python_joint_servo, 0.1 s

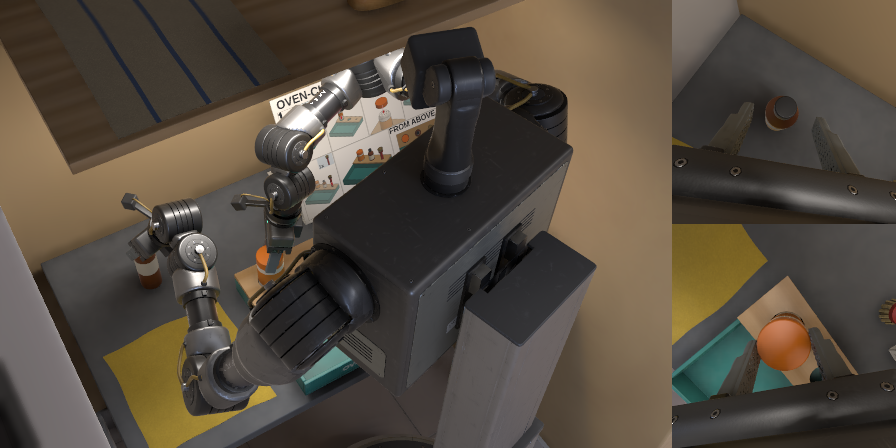R joints 76 6 -104 102 -67 -26 131, 435 3 955, 14 18 -97, 77 -63 0, 55. L joints 23 8 -31 95 13 -81 23, 627 165 969, 59 5 -80, 7 -100 -1, 66. Torso joints 901. Base. Camera -376 665 2306, 44 -46 -77, -72 -69 1
right.servo_j([1.329, 0.112, -1.819, 1.785, -1.171, -0.446, 2.293])
right.gripper.move(0.055)
left.servo_j([0.409, 0.147, -0.547, 1.661, 0.219, -1.414, 0.402])
left.gripper.move(0.066)
torso.move(0.901)
base.move(0.000, 0.000, 0.000)

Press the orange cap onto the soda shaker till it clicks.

right.servo_j([1.327, 0.113, -1.820, 1.785, -1.169, -0.449, 2.291])
right.gripper.move(0.044)
left.servo_j([0.408, 0.147, -0.548, 1.661, 0.219, -1.413, 0.403])
